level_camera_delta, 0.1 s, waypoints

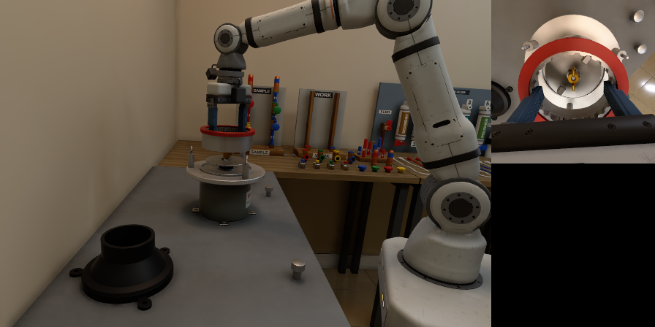R -39 128 825, 0 100 0, 73 0 69, 87. Camera 1175, 2 25 97, 100 -6 0

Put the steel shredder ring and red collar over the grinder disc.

R501519500499500501514
